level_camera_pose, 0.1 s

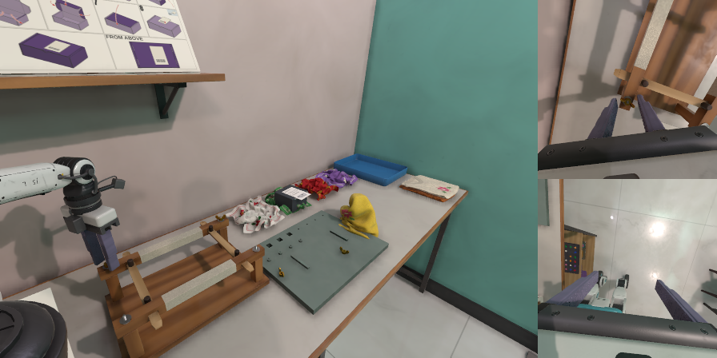R 356 200 27, 0 100 0, 66 0 -75, 128. L -429 467 509, 0 100 0, 93 0 -37, 44. Base. Head 49 24. Camera 616, 0 41 91, 100 0 0
R589550257500600500566500425128 L393617377500600500593500463044 B500500500 E500500

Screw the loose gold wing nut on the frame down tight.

L393617377500600500593500463004
